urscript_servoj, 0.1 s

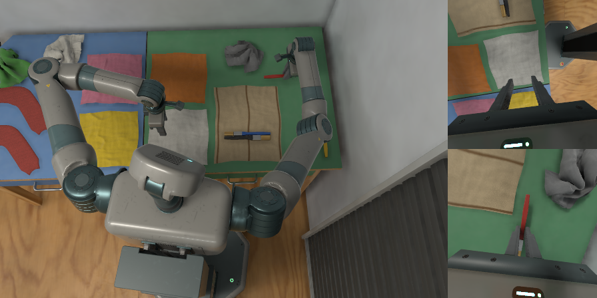R joints 56 25 -42 54 51 -87 -88, 779 -317 866, 11 11 -99, 97 20 13, 14. L joints 80 38 -88 137 81 -92 16, 410 138 1013, 0 0 -100, -99 -13 0, 50. Torso joints 806. Base. Camera -131 -153 2357, 34 4 -94, 13 -99 1
servoj([0.9795, 0.4402, -0.7294, 0.9469, 0.8985, -1.5142, -1.5371]) # right
rq_move(228) # right
servoj([1.4010, 0.6604, -1.5400, 2.3885, 1.4204, -1.6138, 0.2866]) # left
rq_move(155) # left
set_torso([0.806])
set_base([0.000, 0.000, 0.0000])

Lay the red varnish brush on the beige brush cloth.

servoj([0.9683, 0.4612, -0.7228, 1.0199, 0.9087, -1.5595, -1.5006]) # right
rq_move(235) # right
